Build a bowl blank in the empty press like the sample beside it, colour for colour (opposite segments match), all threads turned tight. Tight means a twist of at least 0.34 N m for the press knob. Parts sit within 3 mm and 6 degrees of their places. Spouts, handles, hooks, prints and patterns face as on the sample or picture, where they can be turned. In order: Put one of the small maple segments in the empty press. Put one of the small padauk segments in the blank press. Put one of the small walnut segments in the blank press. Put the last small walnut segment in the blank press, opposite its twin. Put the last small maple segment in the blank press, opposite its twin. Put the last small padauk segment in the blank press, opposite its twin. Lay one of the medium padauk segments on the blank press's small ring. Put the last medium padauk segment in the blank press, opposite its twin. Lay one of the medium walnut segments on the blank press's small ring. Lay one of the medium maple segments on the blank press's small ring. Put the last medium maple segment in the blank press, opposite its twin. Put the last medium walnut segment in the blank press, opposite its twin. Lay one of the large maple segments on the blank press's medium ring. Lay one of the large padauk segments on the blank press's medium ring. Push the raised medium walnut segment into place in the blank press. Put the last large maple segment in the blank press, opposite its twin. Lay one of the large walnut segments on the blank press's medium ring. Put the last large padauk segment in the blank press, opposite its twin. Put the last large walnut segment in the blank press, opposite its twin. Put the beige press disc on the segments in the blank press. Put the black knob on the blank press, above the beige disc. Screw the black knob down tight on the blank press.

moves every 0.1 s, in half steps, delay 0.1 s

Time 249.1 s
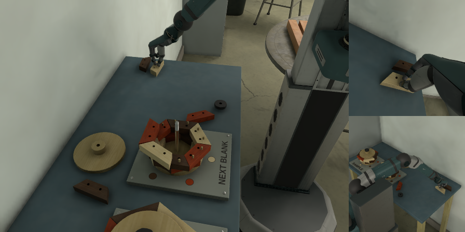C542 R481648506494600493419499559000t515538624i516557626m506544574e566536464

R530506493499500497500
R524506496
R515502498i499499500
R508496498i499498499
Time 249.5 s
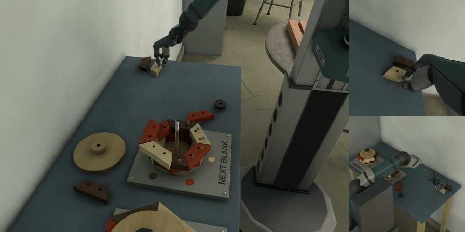C542 R485648505494600494419499559000t515538624i516558626m506544574e567533464

R504480500
R499464502
R500470500i500501500
hold
